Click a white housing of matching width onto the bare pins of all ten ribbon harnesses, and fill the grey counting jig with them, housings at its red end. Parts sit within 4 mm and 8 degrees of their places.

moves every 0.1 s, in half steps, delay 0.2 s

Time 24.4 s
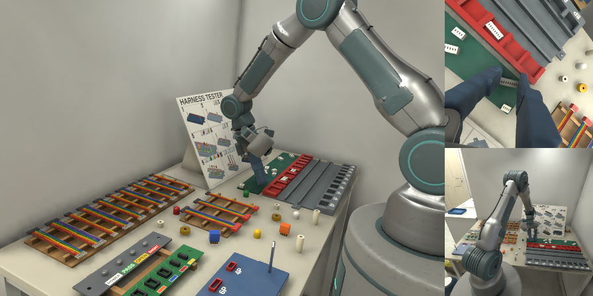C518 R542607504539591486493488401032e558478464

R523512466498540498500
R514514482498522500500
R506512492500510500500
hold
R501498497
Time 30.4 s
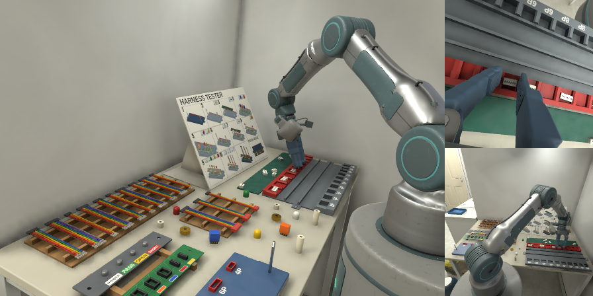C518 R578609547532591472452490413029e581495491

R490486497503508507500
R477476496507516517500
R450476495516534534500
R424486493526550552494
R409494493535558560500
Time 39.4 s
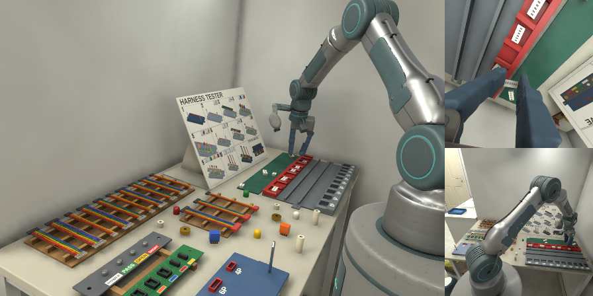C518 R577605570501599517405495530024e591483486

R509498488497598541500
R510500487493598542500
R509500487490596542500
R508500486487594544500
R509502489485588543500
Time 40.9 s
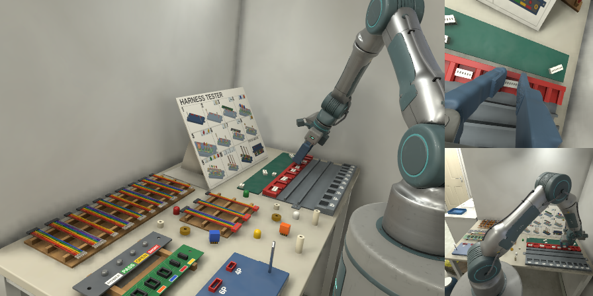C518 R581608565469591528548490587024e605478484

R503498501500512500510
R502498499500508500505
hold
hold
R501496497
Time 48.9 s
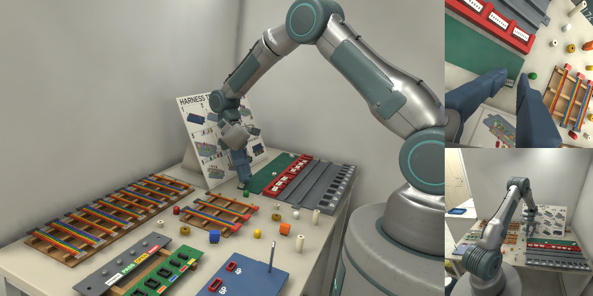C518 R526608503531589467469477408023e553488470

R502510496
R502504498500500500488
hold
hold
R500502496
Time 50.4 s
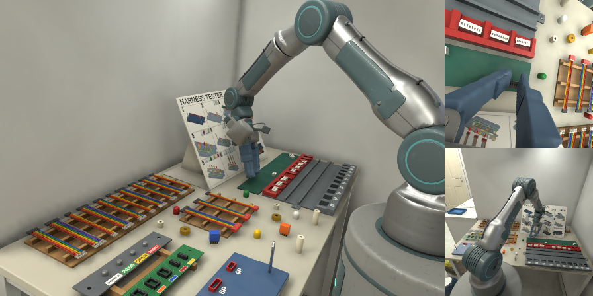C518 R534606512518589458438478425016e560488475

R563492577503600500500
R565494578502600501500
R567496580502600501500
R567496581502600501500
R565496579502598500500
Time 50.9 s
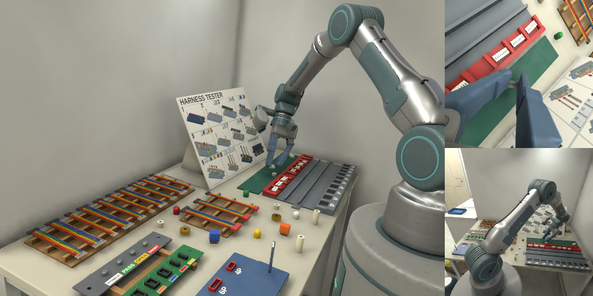C518 R551605534477589460403477505016e584488487

R563498578502598500500
R565498580502600498500
R567498580501600497500
R564498580502600499500
R564500580503600500500
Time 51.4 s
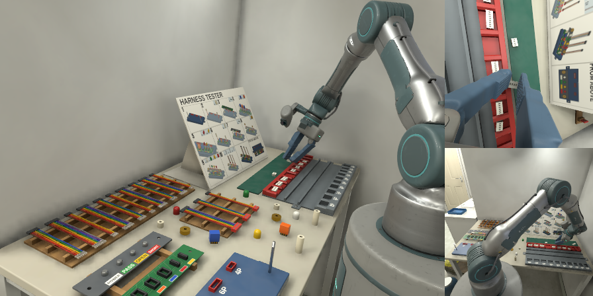C518 R569605556454589494447478582016e602484488

R563502578503598499500
R558502573502590496500
R550504561501578496500
R532508540502552498500
R516512519502528498500
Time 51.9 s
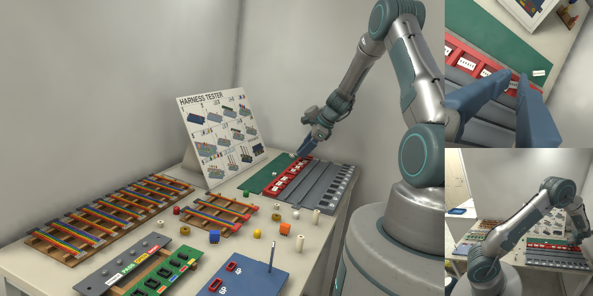C518 R586606576467589531530478593016e608482487

R505510505502510498500
R500502500502502500500
hold
R500496498500500500500
hold
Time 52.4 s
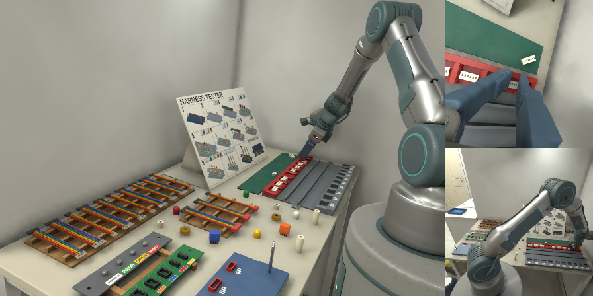C518 R590608581474589538547477585016e607484488

hold
hold
R499500496
R499500496500500500510
R500500498500500500505
hold
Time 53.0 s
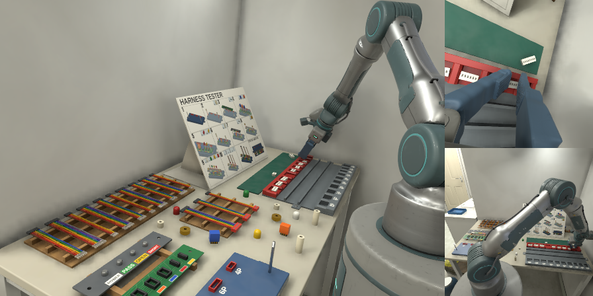C518 R590608581474589538547477585016e607484488

R502498498
R502496498502498500500
R502488498503490493500
R500480498503476485500
R498480500505450471500
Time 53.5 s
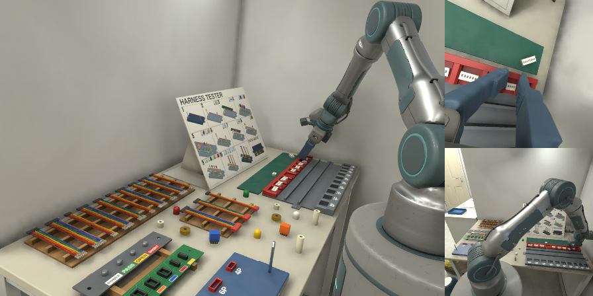C518 R590608581474589538546477586021e607484489

R498486502508426455518
R498492504506412450500
R497492504504408450500
R499494504499404451500
R496494503496402454500
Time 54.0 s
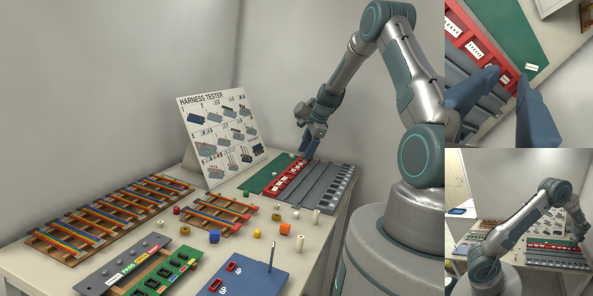C518 R589605582486594530480468592039e603484488

R496496502491402457500
R497496503489402459500
R495496503484402462500
R496496502481402465500
R497496503476400467500
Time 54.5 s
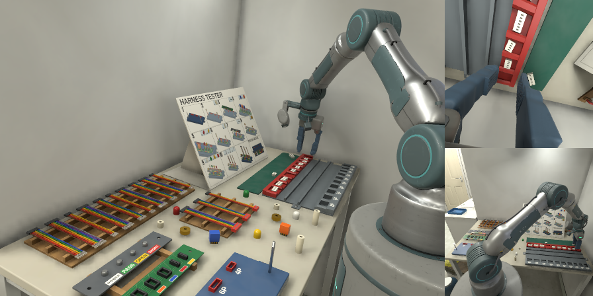C518 R588605583504598518407497536039e597489491

R496496502472400469500
R496498502469402471500
R496500501464402474500
R495500502460402476500
R496500502459402480500
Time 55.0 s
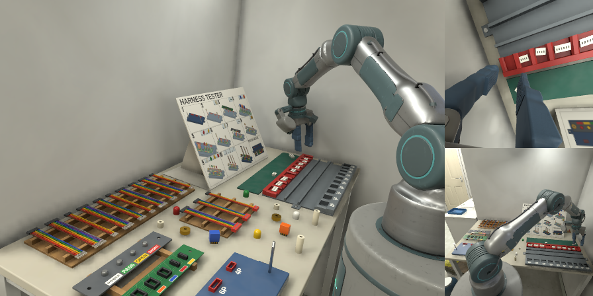C518 R586605585522597505419521445039e590499496

R496500502455406484500
R496500501454412486500
R496506501461428489500
R500508500471450493500
R500504498484474496500
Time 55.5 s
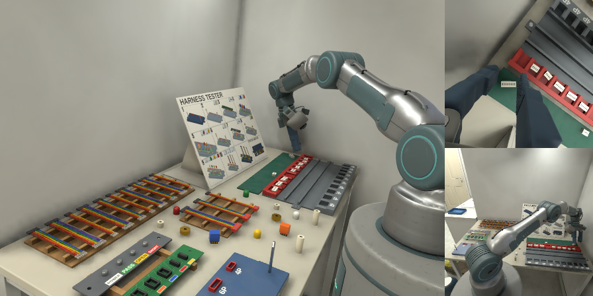C518 R585605586538592492494495400039e584517502

R501500496
hold
hold
hold
R501510496
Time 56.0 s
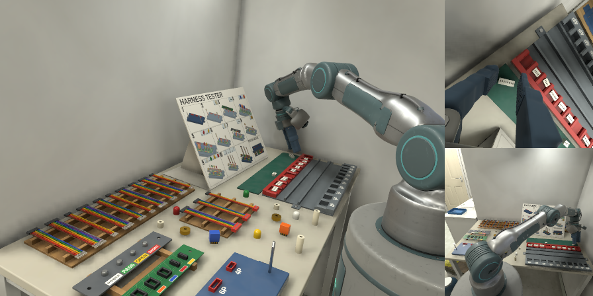C518 R585607586542590490510484402039e582524504

R501520496500498500500
R501522496
R501516496
R502510494
R501504496502500501488
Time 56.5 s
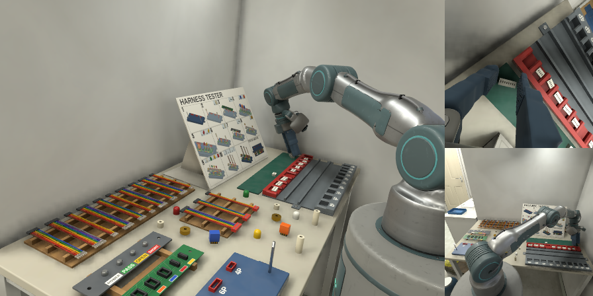C518 R585611586542590490511484402039e582526504

hold
hold
hold
R502496494
R500480494503504499500
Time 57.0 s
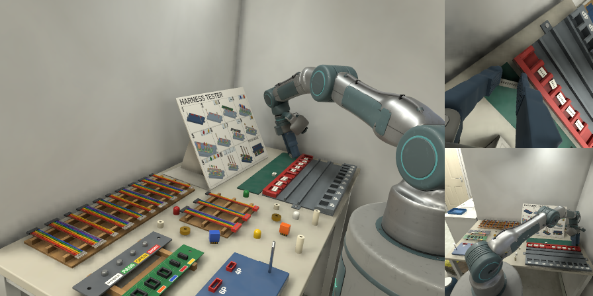C518 R585612586542591491511485402032e582527504

R499464491506512500493
R494462477521538506504
R491474463534564511500
R486482455543582513500
R483488454543590515500
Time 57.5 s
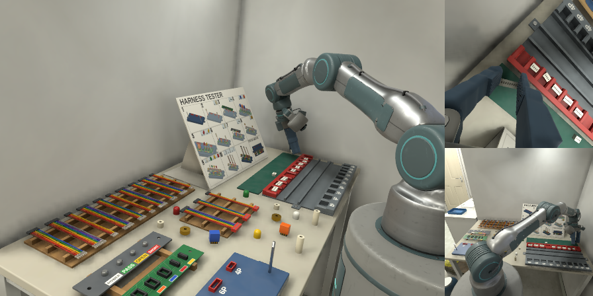C518 R584607584538592493491496400032e582518502

R485490454538592518500
R485492454536592521500
R485494454534594522500
R483494455530596523500
R484496455526596528500
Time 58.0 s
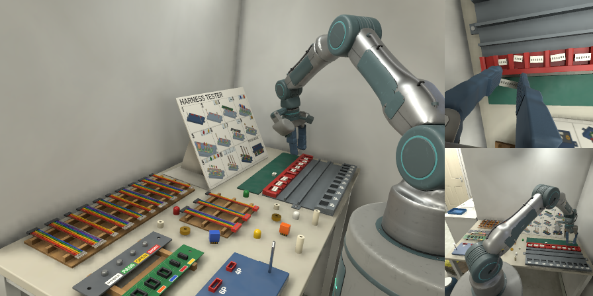C518 R579605572522598503420520444032e586494492

R486496454522596529500
R485496453518596531500
R484496453515596533500
R485498454513596534500
R485498454510594535500
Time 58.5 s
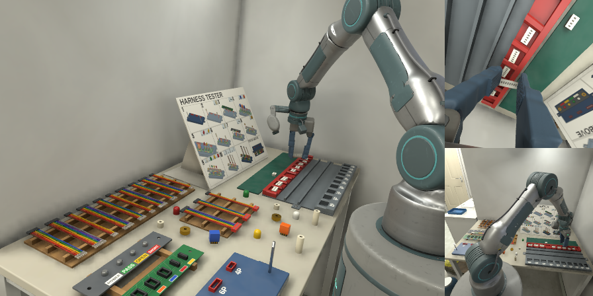C518 R575605560504599513405499532032e589479482

R483498454506594536500
R483498454501592538500
R483500453497592543500
R484500454496588543500
R487498461494576539500
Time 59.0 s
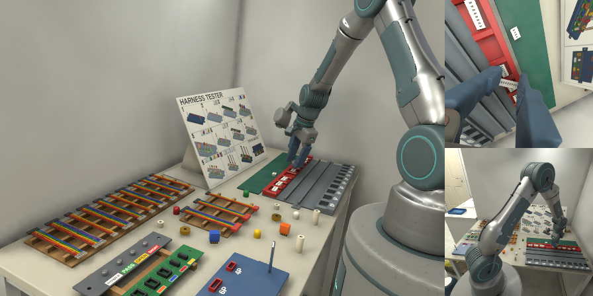C518 R570605548487596524469473591032e592470474

R486498467493564533500
R489500474492552529500
R490502476494542526500
R495506484495528516500
R498510490498516509500
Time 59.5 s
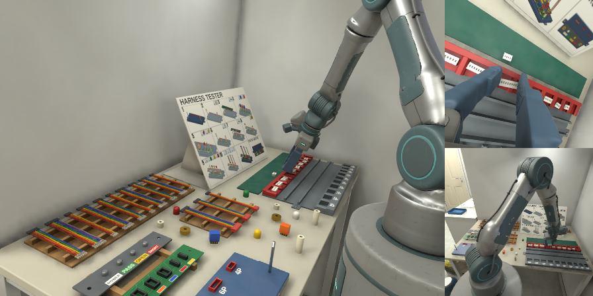C518 R567606539474592531537480591032e595466469

R499508496
hold
hold
R501498496
hold
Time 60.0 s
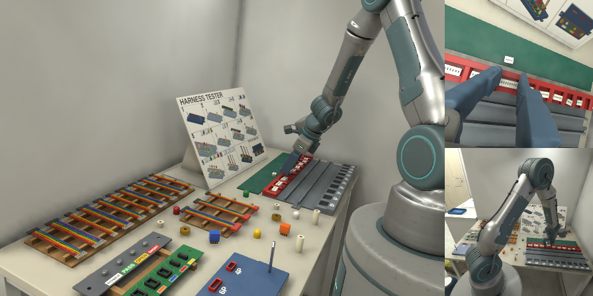C518 R566608538472590532547484587032e595467470

hold
R499500498
R499502498500500500510
R501500496500500500505
hold
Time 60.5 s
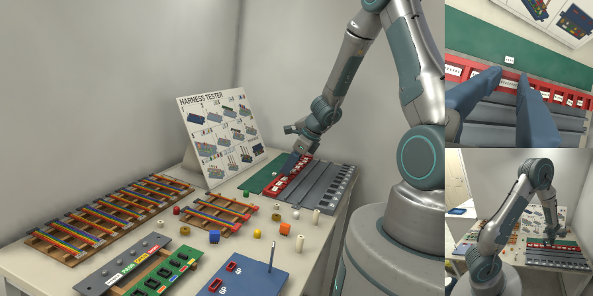C518 R566608538472590532547484587032e594467470

R501498498
R499498498
R499492498502496499500
R497484497501484498500
R495482495500458494500
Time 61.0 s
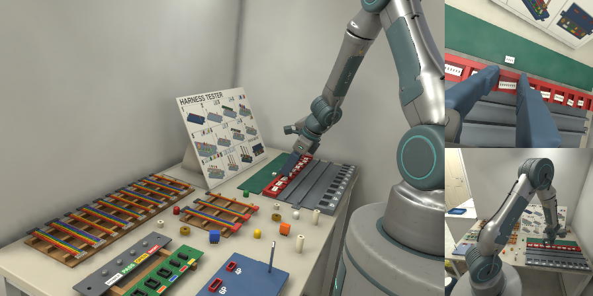C518 R566608538472591532547484587037e594467470

R493488495502430491486
R491492495503412490500
R490494494504404488500
R489494494509400488500
R488496493510400491500
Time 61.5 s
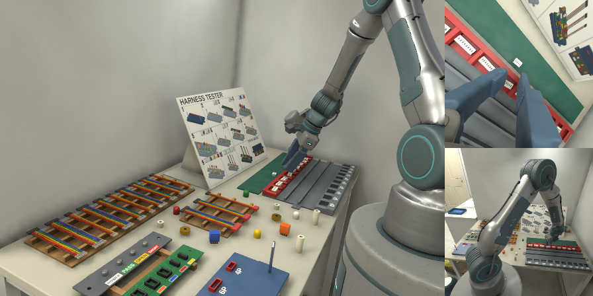C518 R564605537465592516492480598023e596468472

R488496492512400493500
R487496493513400496500
R487496492513400498500
R488498492513400501500
R488498492513400503500
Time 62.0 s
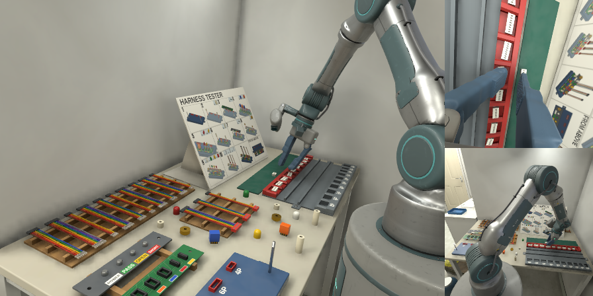C518 R560605536469595493416475548023e594473477

R488498494514400506500
R487500492513400508500
R487500490509400510500
R486502491507402511500
R487506493506408511500
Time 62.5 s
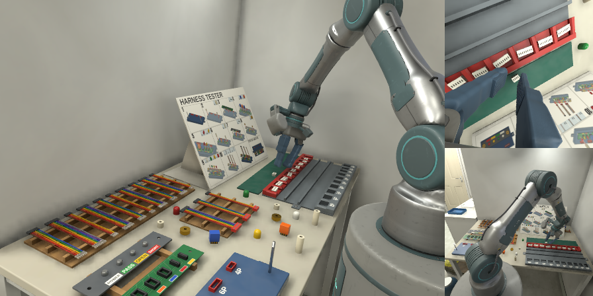C518 R557605534478595479414471458023e589478481

R491508494503428510500
R496510496501452506500
R499508496501476504500
R499502498501492502500
R500496498500498500500
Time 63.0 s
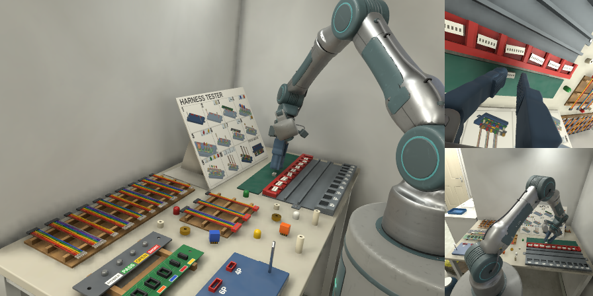C518 R554608534487595470461468414023e584483484

hold
hold
R502498498
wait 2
R500510498
R500522498
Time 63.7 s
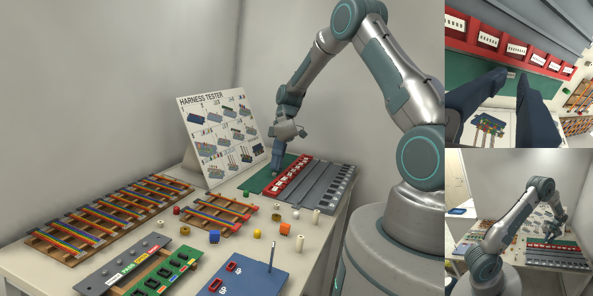C518 R554608534487595470463468413023e584484484

R500526498
R502518498
R502510498
R502506498502500500488
hold
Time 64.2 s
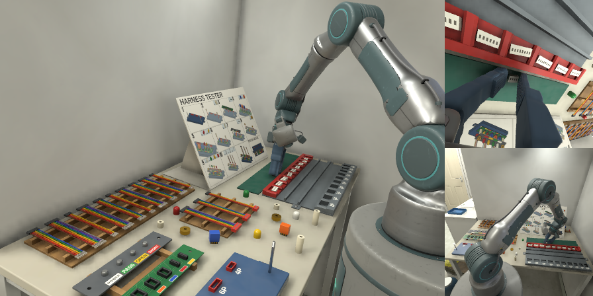C518 R554613534487595470463468413022e583487486

R501504496
hold
R501498496
R502480498498502500495
R504462501498510500500
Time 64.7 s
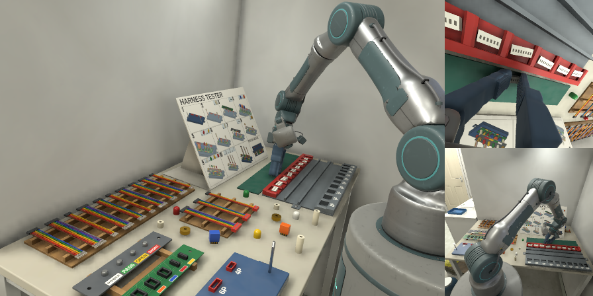C518 R554613534487595471463468413015e583487486

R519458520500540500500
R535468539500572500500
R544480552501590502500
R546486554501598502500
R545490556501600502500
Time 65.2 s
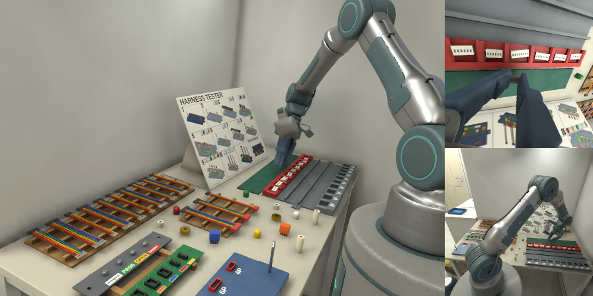C518 R559606540477595477433468433015e589483485

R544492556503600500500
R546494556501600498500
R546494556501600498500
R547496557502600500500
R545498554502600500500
